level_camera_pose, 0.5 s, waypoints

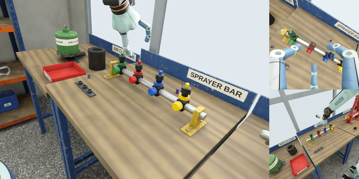R 13 169 641, 34 82 46, 69 11 -71, 80, tips 0 -48 147, 41 24 146, -42 24 146. Base. Camera 395, 4 50 87, 100 -8 0
R503542410534582546569511429080t500500500i500500500m500500500 B500500500

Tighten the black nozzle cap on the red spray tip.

done
